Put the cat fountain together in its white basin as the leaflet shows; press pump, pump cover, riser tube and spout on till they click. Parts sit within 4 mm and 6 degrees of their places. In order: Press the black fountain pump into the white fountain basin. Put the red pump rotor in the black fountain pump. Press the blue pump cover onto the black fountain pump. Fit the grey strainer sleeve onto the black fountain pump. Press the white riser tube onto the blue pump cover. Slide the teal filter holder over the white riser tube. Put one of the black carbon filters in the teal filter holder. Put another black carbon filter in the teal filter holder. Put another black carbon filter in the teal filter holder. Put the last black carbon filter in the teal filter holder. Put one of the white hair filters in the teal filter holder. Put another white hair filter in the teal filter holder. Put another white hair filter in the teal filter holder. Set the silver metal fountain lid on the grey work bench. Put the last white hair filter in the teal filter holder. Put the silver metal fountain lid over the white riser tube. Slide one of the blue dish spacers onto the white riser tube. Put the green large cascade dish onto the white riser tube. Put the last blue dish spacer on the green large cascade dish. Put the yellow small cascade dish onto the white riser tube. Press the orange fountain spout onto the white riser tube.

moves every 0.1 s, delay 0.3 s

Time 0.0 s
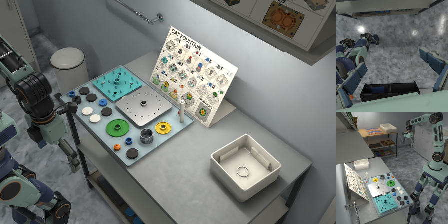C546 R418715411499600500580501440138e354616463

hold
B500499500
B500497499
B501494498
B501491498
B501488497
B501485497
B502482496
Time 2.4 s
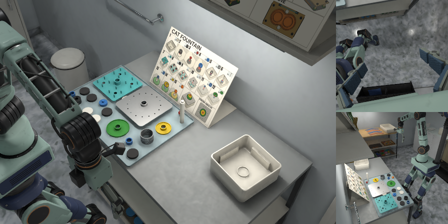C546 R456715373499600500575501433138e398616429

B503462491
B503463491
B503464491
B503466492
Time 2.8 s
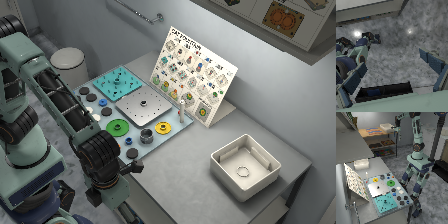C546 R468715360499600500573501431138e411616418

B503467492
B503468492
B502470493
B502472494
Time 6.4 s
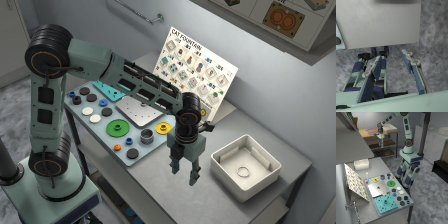C546 R512730413499600499578500438055e438614409

R477512554501496500500
R474511551501496500500
R470511551501496500500
R468512549501496500500
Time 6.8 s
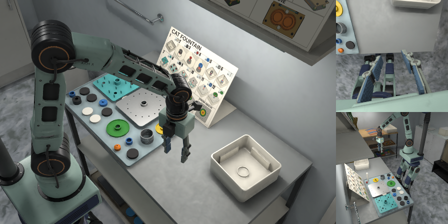C546 R504736437499600499582500443055e438614414

R466512547501496500500
R464511546501496500500
R462510544500496500500
R460511542501496501500
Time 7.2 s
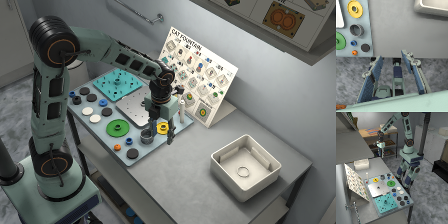C546 R491741460499600499585500448055e437615420

R459511541501496501500
R457510539501496500500
R456510539501496500500
R456510538501496501500
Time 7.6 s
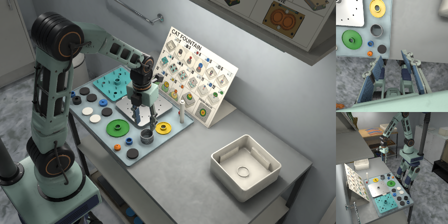C546 R474746479500600499588500453055e438616427

R456510538501496501500
R456510538501496500500
R455510538500496500500
R455510538500496501500
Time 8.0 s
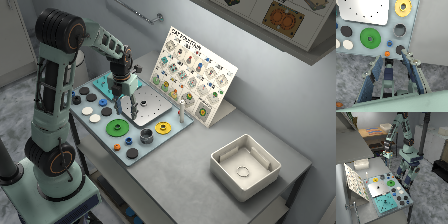C546 R455750496500600499591500459055e437619438

R455511538501496501500
R455511538501496500500
R455510538501497500500
R455510539501497501500
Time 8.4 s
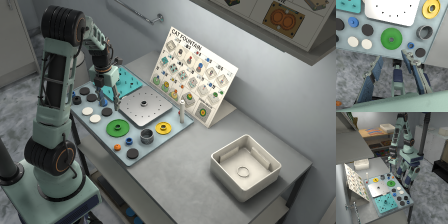C546 R436755513500600498593499464055e433625452

R455511539501497501500e488523531
R457513537501497500500
R457516537501497500500
R459521535501497501500
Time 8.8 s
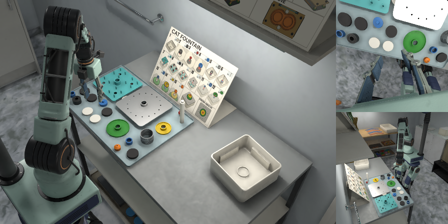C546 R416760530500600498595499469055e427635466

R462526533501497501500
R472530525
R481532517502499500500
R491526509502499500500
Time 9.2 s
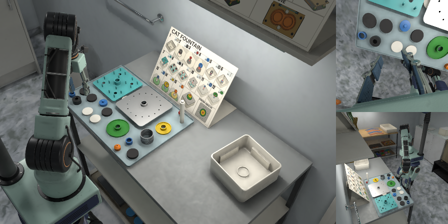C546 R397768546500600498596499473055e419649480

R497518503
R500510500
hold
R501500500
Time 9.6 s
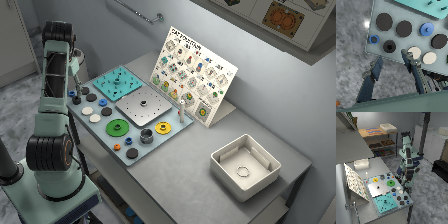C546 R390780552501600499597499475055e414659486

hold
hold
hold
R501504506
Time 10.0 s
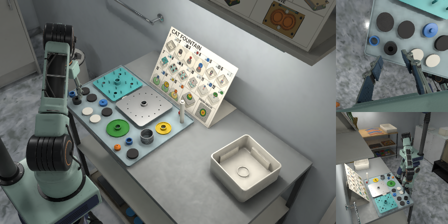C546 R390782552500600500597499475055e414659486

R502510512
R502517510
R501520505
R500516501
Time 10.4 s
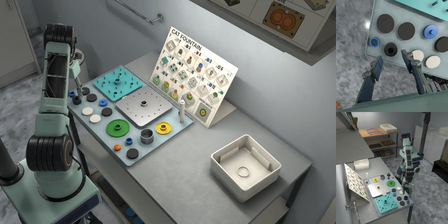C546 R391784555500600500597499475055e414662488

R500510500
R500505500
hold
hold
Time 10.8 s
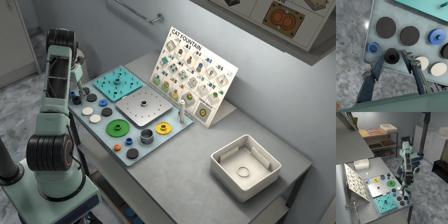C546 R391791556500600499597499475055e414667490

R500500500500500500475
hold
hold
hold
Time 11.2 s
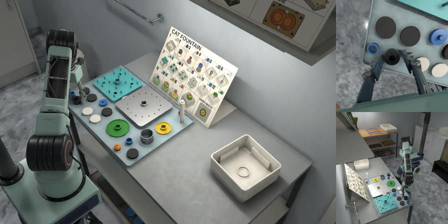C546 R391791556500600500597499475054e414667490

hold
hold
hold
hold
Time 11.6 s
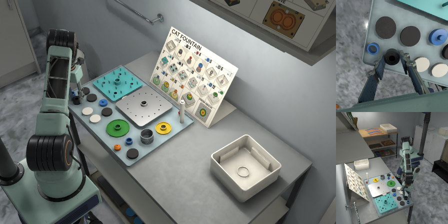C546 R391791556500600500597499475040e414667490

R500490500
R502479498
R514472492500502500500
R529471485
R540477479499503500500
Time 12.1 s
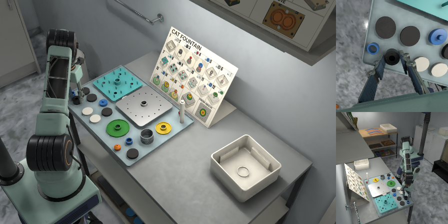C546 R391788556500600500597500475040e414664489

R545484476499504500500
R547491475499504500500
R548493475499504500500
R547494474499505500500
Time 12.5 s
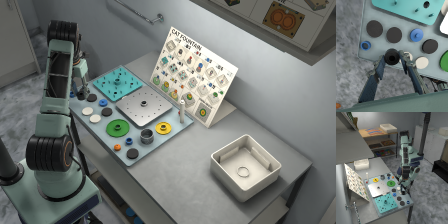C546 R404777549500600500596500471040e423651481

R547495474499505500500e526485482
R548496474500504499500e526487482
R548496475500505499500e523488481
R547496475499505500500e521490482
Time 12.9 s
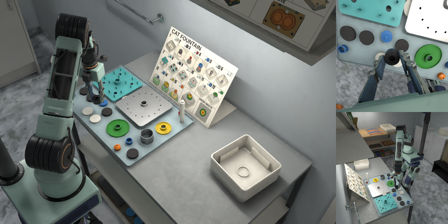C546 R425774537500600500593500464040e434643473

R548496474499505500500
R548495475500506500500
R548495475500506500500
R547496475499505500500
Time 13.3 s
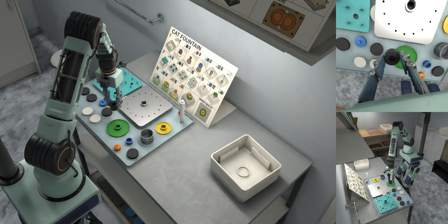C546 R446772526500600500591500458040e444638464

R547496475499506500500
R548496474499506499500
R548495474500506499500
R547495475500506500500
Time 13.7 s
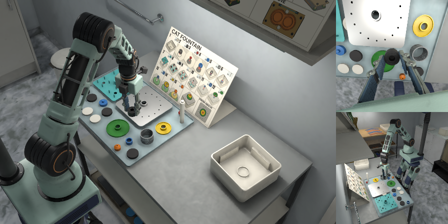C546 R466771515499600499587500450040e453635456

R547496475500506500500
R548496475500506499500
R547496475500506499500
R547495474499506500500
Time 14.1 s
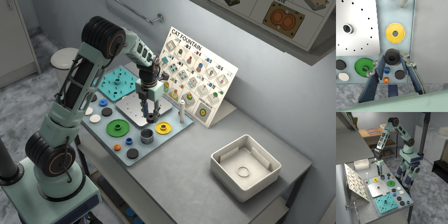C546 R487768503499600499582500442040e461635448

R548496475500506500500
R547496475500506500500
R547496475500505499500
R548495475500505499500
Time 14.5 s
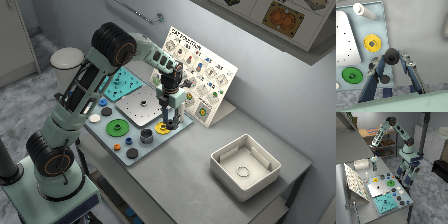C546 R508767492499600499576500435040e469637442

R548496475500506500500
R548495474500506500500e521514485
R548496474500505499500
R548497475500505499500
